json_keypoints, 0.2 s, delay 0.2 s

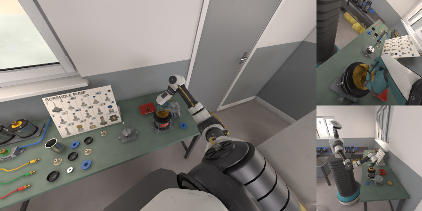R 444 -359 172, 0 0 -100, 20 98 0, 1, tips 18 36 106, 18 60 107, 7 44 69, -10 40 61, -21 40 55. Base. Head -35 45. Camera 61 -52 717, 57 -40 -71, -57 -82 0
{"arm": {"points": [444.0, -358.9, 291.9, 441.5, -369.0, 171.9, 445.6, -348.2, 171.9], "thumb": [18.0, 35.7, 105.7], "index": [18.3, 59.8, 106.9], "middle": [6.8, 43.9, 68.9], "ring": [-10.0, 39.9, 61.3], "little": [-20.8, 39.6, 55.5]}, "base": [0.0, 0.0, 0.000], "head": [-0.611, 0.786]}

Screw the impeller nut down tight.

{"arm": {"points": [442.9, -361.2, 290.6, 434.5, -366.9, 170.6, 450.4, -354.7, 170.6], "thumb": [20.0, 51.6, 96.0], "index": [21.3, 44.4, 97.9], "middle": [6.8, 43.9, 64.5], "ring": [-10.0, 40.4, 58.4], "little": [-21.0, 40.2, 52.5]}}
